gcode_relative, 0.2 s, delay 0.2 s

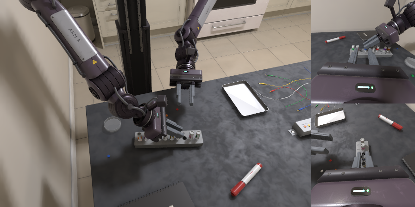R 580 10 57, 18 75 -64, 97 -24 0, 13. L 495 61 95, 92 -34 -20, -34 -94 0, 30. Camera 944 -159 642, -64 17 -75, 27 96 -1

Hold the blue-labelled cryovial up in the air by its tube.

T1 G91 G1 X0.7 Y-0.2 Z15.0 A0.0 B0.0 C0.0 S7.8
